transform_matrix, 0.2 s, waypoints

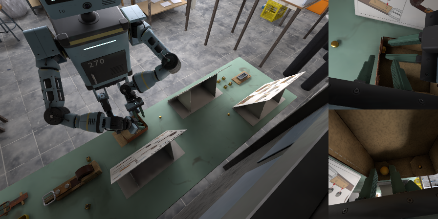R 445 43 845, 1 66 -75, -99 -9 -10, 25. L 398 60 876, 64 5 -77, 9 -100 1, 35. Base. Camera 932 -102 1795, -46 30 -83, 50 86 3
right matrix: 0.136 -0.991 0.013 0.445 -0.748 -0.094 0.657 0.043 -0.649 -0.099 -0.754 0.845; gripper: 0.025
left matrix: 0.767 0.088 0.636 0.398 0.072 -0.996 0.051 0.060 0.637 0.007 -0.770 0.876; gripper: 0.035
base: 0.000 0.000 0.000

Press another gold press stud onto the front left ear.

right matrix: 0.134 -0.991 0.010 0.444 -0.759 -0.096 0.644 0.027 -0.637 -0.093 -0.765 0.878; gripper: 0.040
left matrix: 0.768 0.089 0.635 0.398 0.072 -0.996 0.053 0.060 0.637 0.005 -0.771 0.881; gripper: 0.031
